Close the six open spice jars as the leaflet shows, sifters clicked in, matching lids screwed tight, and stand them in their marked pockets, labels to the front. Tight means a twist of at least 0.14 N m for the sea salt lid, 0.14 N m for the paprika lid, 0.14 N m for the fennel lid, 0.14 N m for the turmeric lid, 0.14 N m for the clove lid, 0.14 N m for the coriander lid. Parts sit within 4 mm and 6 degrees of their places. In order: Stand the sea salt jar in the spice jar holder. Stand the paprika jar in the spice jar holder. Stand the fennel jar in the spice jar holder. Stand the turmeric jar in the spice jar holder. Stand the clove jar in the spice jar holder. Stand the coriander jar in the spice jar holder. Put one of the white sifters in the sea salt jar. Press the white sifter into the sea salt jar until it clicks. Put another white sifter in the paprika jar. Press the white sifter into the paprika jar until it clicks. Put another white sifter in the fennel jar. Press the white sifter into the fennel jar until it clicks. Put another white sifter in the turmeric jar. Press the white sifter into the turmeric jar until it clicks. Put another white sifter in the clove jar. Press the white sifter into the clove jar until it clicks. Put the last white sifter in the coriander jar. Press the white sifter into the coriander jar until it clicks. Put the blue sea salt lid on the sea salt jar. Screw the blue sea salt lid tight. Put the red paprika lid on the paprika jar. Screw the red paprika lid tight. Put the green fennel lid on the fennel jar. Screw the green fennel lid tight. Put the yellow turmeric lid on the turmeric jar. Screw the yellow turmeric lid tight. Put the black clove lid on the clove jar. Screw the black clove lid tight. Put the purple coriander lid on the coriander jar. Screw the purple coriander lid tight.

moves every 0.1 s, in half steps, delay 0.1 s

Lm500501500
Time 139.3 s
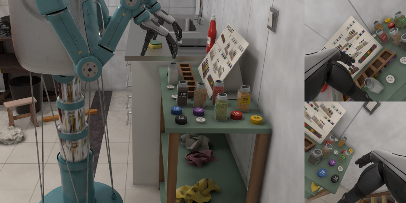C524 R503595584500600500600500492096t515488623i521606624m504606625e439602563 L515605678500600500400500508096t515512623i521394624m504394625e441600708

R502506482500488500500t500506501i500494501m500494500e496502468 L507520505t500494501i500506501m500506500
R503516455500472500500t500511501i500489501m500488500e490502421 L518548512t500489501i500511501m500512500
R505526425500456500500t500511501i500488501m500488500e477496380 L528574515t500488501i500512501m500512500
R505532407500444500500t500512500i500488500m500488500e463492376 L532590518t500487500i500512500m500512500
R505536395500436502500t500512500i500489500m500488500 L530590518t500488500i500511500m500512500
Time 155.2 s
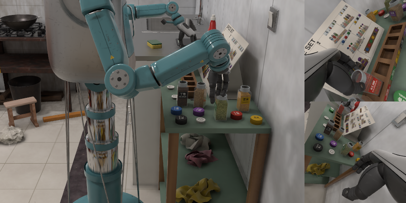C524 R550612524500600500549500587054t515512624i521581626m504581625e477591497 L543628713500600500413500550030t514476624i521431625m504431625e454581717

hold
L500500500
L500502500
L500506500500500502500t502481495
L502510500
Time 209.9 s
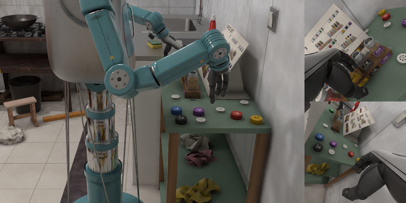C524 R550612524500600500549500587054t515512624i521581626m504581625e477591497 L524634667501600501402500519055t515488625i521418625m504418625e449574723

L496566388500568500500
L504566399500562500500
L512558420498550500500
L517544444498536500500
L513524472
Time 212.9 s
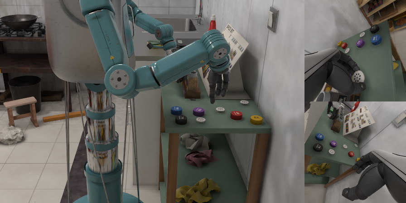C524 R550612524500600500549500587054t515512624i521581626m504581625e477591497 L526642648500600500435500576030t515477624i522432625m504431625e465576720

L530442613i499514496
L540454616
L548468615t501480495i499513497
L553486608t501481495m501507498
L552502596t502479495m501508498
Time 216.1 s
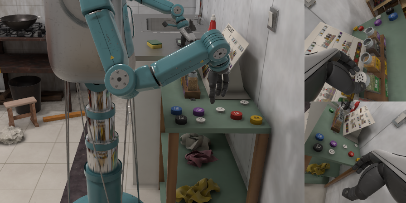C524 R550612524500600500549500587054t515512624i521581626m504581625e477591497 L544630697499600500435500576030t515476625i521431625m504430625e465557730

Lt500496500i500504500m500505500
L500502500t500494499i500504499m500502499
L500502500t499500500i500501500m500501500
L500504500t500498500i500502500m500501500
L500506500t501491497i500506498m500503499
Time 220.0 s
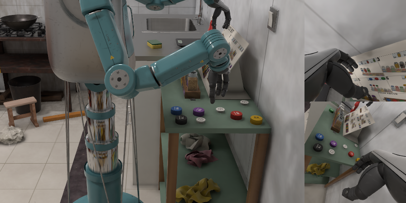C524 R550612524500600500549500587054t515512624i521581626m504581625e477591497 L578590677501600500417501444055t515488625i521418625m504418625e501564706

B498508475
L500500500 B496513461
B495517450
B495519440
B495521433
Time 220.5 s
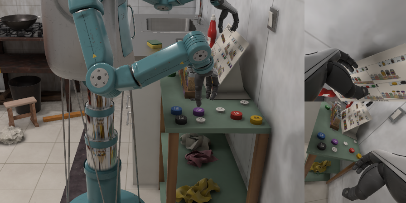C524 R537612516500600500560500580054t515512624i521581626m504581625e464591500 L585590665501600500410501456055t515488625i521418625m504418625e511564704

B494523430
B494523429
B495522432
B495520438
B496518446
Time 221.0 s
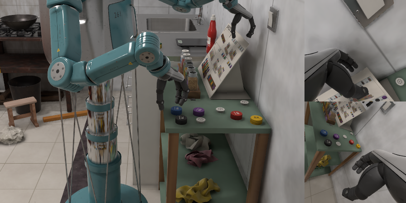C524 R512612507500600500578500563054t515512624i521581626m504581625e434591510 L595590640501600500402501479055t515488625i521418625m504418625e534564695

B497514457
B497509470
B498505484
hold
hold
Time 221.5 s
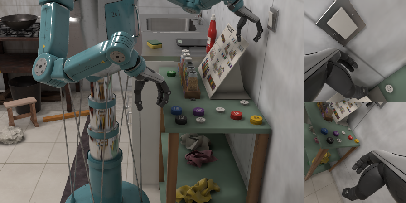C524 R496612505500600500586500551054t515512624i521581626m504581625e419591520 L597590624501600500400501493055t515488625i521418625m504418625e546564688

hold
hold
hold
L500528500500496500500
L500560500500492500500
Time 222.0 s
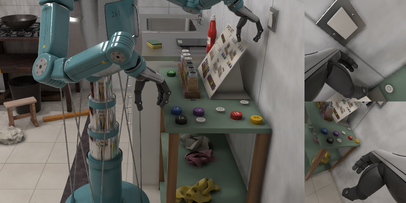C524 R496612505500600500586500551054t515512624i521581626m504581625e420591519 L598590624501600500400501493055t515488625i521418625m504418625e546564688

L502586498500488500500
L506600497500486500500
L508612497500484500500
L510618497500484498500
L512622497500484498500e480536470
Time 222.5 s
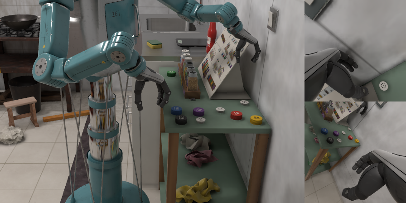C524 R496612505500600500586500551054t515512624i521581626m504581625e420591520 L599616624500600500402500481055t515488625i521418625m504418625e541573685

L514622496500482500500e481532462
L514616496500484500500e480530454
L512606497500486498500e480526452
L512588499500488498500
L510570501500490498500
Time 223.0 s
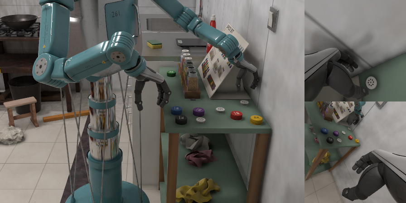C524 R496612505500600500586500551054t515512624i521581626m504581625e420591519 L602644623500600501405500468055t515488625i521418625m504418625e536581674

L506540501
L502514500
L500502500
hold
Lt500498500i500503500m500503500
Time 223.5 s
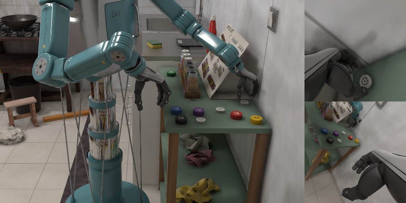C524 R496612505500600500586500551054t515512624i521581626m504581625e420591520 L603654623501600501407501464055t515488625i521418625m504418625e534583668

L496506497498500500500t500496500i500505500m500505500
L494514497i500505500m500505500
L494520497t500496500i500505500m500505500
L498524498t500496500i500504500m500505500
L500526500t500496500i500504500m500505500
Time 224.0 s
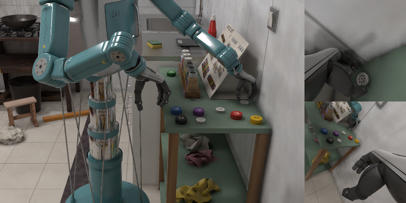C524 R496612505500600500586500551054t515512624i521581626m504581625e420591520 L602657622501600500407500464044t515484625i521425625m504424625e534584667

L500524502t500496500i500504500m500505500
L500514500t500495500i500504500m500505500
Lt500495500i500504500m500505500
L500500500500498500500t500495500i500504500m500505500
Lt500498499i500499500m500501500
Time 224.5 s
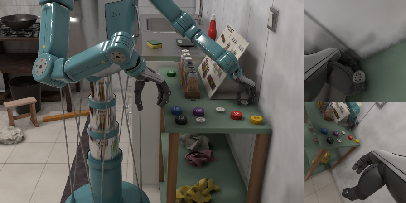C524 R496612505500600500586500551054t515512624i521581626m504581625e420591520 L602661623501600500407500464034t516479625i521430625m504431625e533585664

Lt500490498i500504499m500502499
Lt501482496i499509498m500504498
Lt501478494i499513497m500507497
L500496500t501480495
L500472500t501480494i500514496m501509497
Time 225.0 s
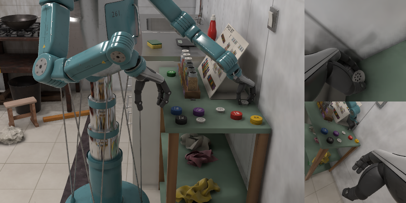C524 R496612505500600500586500551054t515512624i521581626m504581625e420591520 L602661623501600500407500463030t516476624i521430625m503431625e532585664

L496444498500502500500
L469428494500508500500
L434426490500512500500e502500570
L406428491500516502500
L393430497502520502500
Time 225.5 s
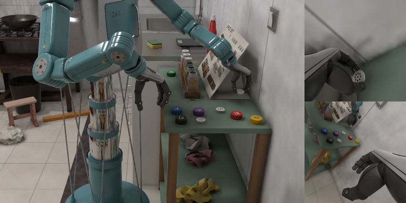C524 R496612505500600500586500551054t515512624i521581626m504581625e420591520 L593645621501600499405501469030t515476624i522431625m504432625e533584675

L389434513502522502500
L391440533500522502500
L403450560500520502500e485478596
L416460585500518502500e483462609
L430472605502514502500e476444622
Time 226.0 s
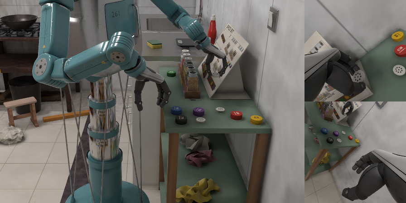C524 R496612505500600500586500551054t515512624i521581626m504581625e420591519 L565629630502600499401502488030t515476624i522431625m504432625e530583697

L442480618502512502500
L453490625500510502500
L459500628500508502500
L465510623500506502500
L466520615500506502500
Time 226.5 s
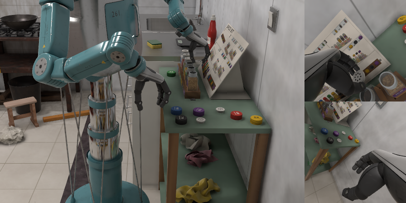C524 R496612505500600500586500551054t515512624i521581626m504581625e420591520 L552625658502600500400502497030t515476624i522431625m504432625e521560729

L467526593
L470526568
L482518536
L493508513
L500500502502500502500
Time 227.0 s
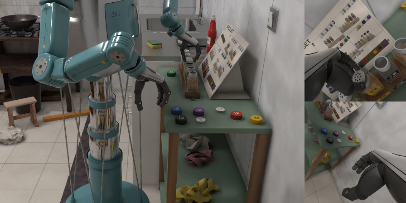C524 R496612505500600500586500551054t515512624i521581626m504581625e420591520 L544631680501600499400501500030t515476624i522431625m504432625e518537737

hold
hold
hold
Lt502480495i498513497
hold
L502500500
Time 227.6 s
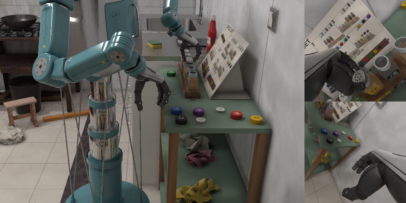C524 R496612505500600500586500551054t515512624i521581626m504581625e420591520 L544631680500600500400500500030t515476624i522431625m504432625e518537737

hold
hold
hold
L500506500498498498500t501489498i500507499m500504499
L500512500t499500500i500501500m500501500
L500516502t500501500i500499500m500499500
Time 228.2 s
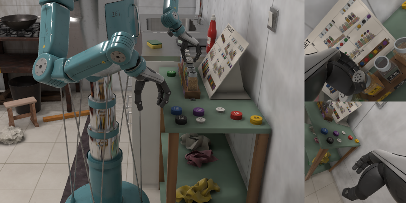C524 R496612505500600500586500551054t515512624i521581626m504581625e420591520 L545631680501600500400501499030t516477624i521431625m504432625e518538737

L500514500t500501500i500498500m500498500
Lt500501500i500498500m500497500
Lt500502500i500497500m500497500
L500492502t500505500i500495500m500494500
L500484500
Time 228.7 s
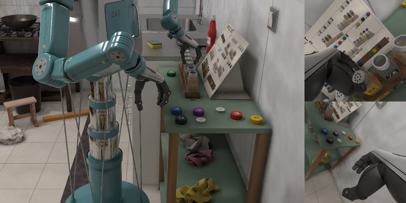C524 R496612505500600500586500551054t515512624i521581626m504581625e420591520 L545634680501600499400501499036t516480624i521428626m504429625e518540737

L498480498t499502500
L494482497
L496488498
Lt500499500
hold
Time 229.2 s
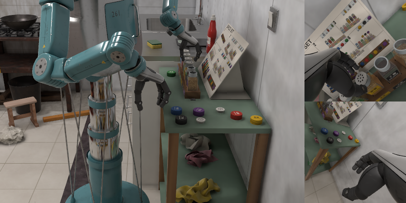C524 R496612505500600500586500551054t515512624i521581626m504581625e420591520 L544630680501600499400501499044t515483624i521424626m504424625e518536737

hold
L500502500t500494500i500506500m500506500
L500504500502498502500t500488500i500512500m500511500
Lt500491500i500509500m500509500
L502502500t500494499i500504499m501502499
Lt500499500i500503500m500502500
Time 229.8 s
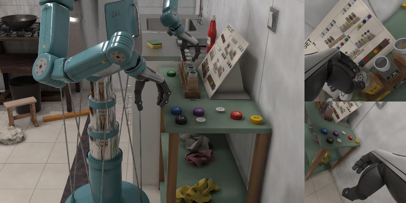C524 R496612505500600500586500551054t515512624i521581626m504581625e420591520 L544630680500600500400500498024t515473624i521434626m504433625e518537737

L500502500i500502500m500501500
Lt501492498i500507498m500504499
L500502500t500499500i500501500m500502500
L500502500t500497500i500502500m500501500
L500504500t500492498i500505499m500502499
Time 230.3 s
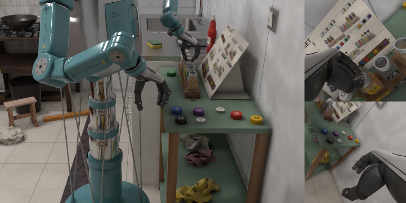C524 R496612505500600500586500551054t515512624i521581626m504581625e420591520 L544631680500600500400500498017t516469624i521438625m504436625e518538737

L500508500t499500500i500501500m500501500
L500510500i500497501
L498512500t499506502
L498516500t500506502i500494501m500499501
L498520500
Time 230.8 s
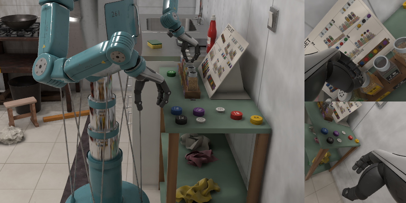C524 R496612505500600500586500551054t515512624i521581626m504581625e420591520 L544632679501600500400501498011t515465623i521441624m504437625e518539737

L498520502t500508502i501493501
L502502502t501509502i501494502
L500502502i501494502
Lm500499501
Lt500499500i500497501
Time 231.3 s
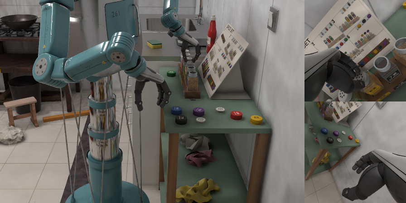C524 R497612505500600500586500551054t515512624i521581626m504581625e420591520 L545631679500600500400500498022t515473625i521435626m504436625e518538737

Lt500497500i500498501
hold
L498502500t500501500i500495500m500497500
L498490500t500508500i500488500m500490500
L503480494t500513500i499481499m501486499
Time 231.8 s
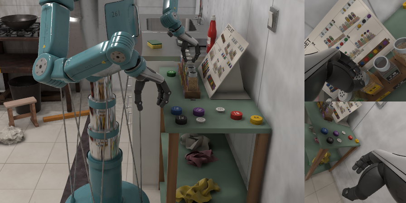C524 R496612505500600500586500551054t515512624i521581626m504581625e420591520 L544631680500600500400500498023t515472625i521433626m504434626e518538737

L521480461t500515499i500486499m500485499
L538488427i500494499
L546494400m500496500
L548496383t500502500i500501500
L545504376
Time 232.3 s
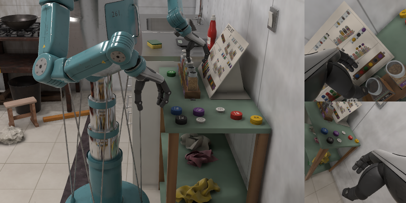C524 R496612505500600500586500551054t515512624i521581626m504581625e420591520 L551628666500600500400500498055t515488624i521417625m504418625e520552733

L541514374e527618394
L537530377e526596384
L536542379e520578383
L532556383e510562384
L533566389e505548389
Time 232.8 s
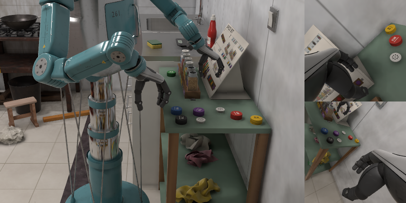C524 R496612505500600500586500551054t515512624i521581626m504581625e420591519 L563635630499600501400499498055t515488624i521418625m504418625e526582705

L532572395498502498500
L529572406
L523562423
L517548444
L511528473
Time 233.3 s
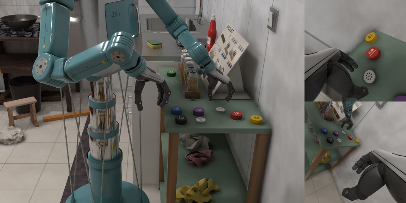C524 R496612505500600500586500551054t515512624i521581626m504581625e420591520 L571652605499600501400499499055t515488624i521418625m504418625e526591677

hold
L500504502
hold
L500504500t500496500i500503500m500503500
L500518500t500495500i500505500m500505500
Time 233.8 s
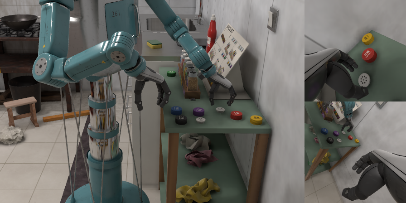C524 R496612505500600500586500551054t515512624i521581626m504581625e420591520 L572654603500600500400500499055t515488624i521418625m504418625e526592672

L498532502t500495500i500505500
L498534502500502498500t500496500i500505500m500505500
L500528500t500496500i500505500m500505500
L500516500500500500500t500496500i500505500m500505500
Lt500496500i500504500m500505500
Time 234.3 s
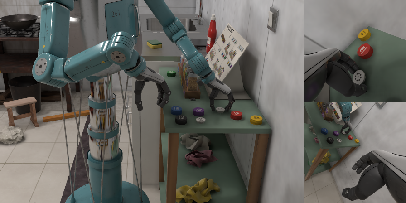C524 R496612505500600500586500551054t515512624i521581626m504581625e420591520 L572661603501600500400501500042t515482624i521425625m504425625e524593671

Lt500496500i500504500m500504500
Lt500496500i500504500m500504500
Lt500501500i500504500m500505500
Lt500499500i500501500m499500500
Lt500490498i500504499m500501499
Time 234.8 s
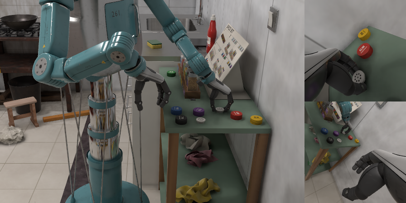C524 R496612505500600500586500551054t515512624i521581626m504581625e420591520 L572661603500600500400500499033t515480625i521431625m504432625e524593670

Lt501481496i500508498m500503499
Lt502478494i499512497m500506498
L500494500m500507498
L500470500t502480495i499514496m500509497
L497442506500502500500e519486526
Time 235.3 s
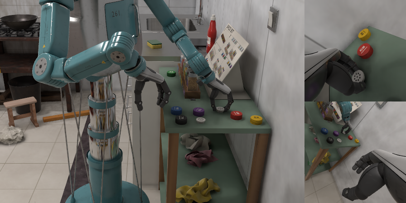C524 R496612505500600500586500551054t515512624i521581626m504581625e420591520 L571661603500600500400500499030t515476624i521430625m504431625e524593671

L488426532500512500500t501480495i500515496
L475424559500524500500
L464426583500534500500
L455428598500540502500
L452434606502544502500
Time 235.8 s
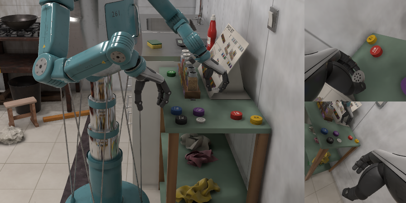C524 R496612505500600500586500551054t515512624i521581626m504581625e420591520 L565641617501600499402501518030t515477624i522432625m503432625e528587690

L451442611502548502500e495396646
L449452615500550502500e487370639
L448464617500548502500
L449480611500546502500
L454496600500542502500
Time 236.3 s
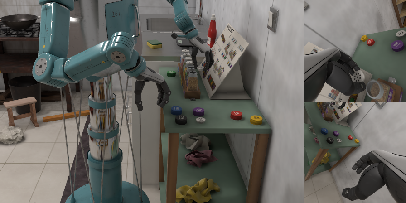C524 R496612505500600500586500551054t515512624i521581626m504581625e420591520 L552628646502600500418501558030t515477624i522432625m503432625e524559727

L464516583500536502500
L471526564500528502500
L484520536502516502500
hold
hold
